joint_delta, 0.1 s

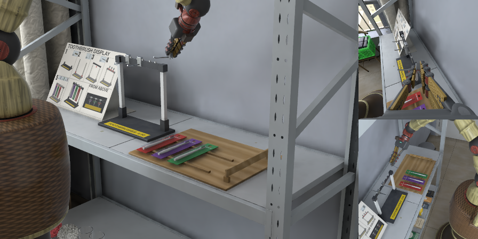R joints 11 26 20 87 -124 -65 -127, 677 88 335, 12 74 -66, 99 -14 2, 12. Torso joints 255. Base. Camera -355 -1474 707, 53 78 -32, 82 -57 -2

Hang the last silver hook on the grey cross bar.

R453514485471456461500488 B500500500
